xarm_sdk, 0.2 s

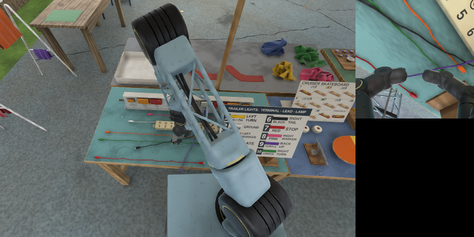R 492 154 940, -8 -9 -99, 63 -78 1, 24, tips 0 -25 158, 30 125 157, 0 23 160, -30 124 158. Base. Head -2 57. Camera 11 203 1907, 55 -2 -83, -3 -100 0
arm.set_servo_cartesian([491.7, 154.3, 939.9, 179.2, 6.9, 38.8])
arm.set_gripper_position(134)
arm.move_thumb(0.0, -24.7, 158.1)
arm.move_index(30.3, 124.6, 157.1)
arm.move_middle(0.0, 22.6, 160.3)
arm.move_ring(-30.3, 123.9, 157.8)
base.move(0.0, 0.0, 0.0)
head.move(-1.5, 56.6)

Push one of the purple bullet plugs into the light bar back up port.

arm.set_servo_cartesian([474.9, 147.3, 938.8, 180.5, 9.0, 20.0])
arm.set_gripper_position(133)
arm.move_thumb(0.0, -25.3, 158.8)
arm.move_index(30.3, 124.8, 156.9)
arm.move_middle(0.0, 23.1, 159.9)
arm.move_ring(-30.3, 125.0, 156.8)
base.move(-0.1, 0.0, 0.0)
head.move(-1.7, 56.6)
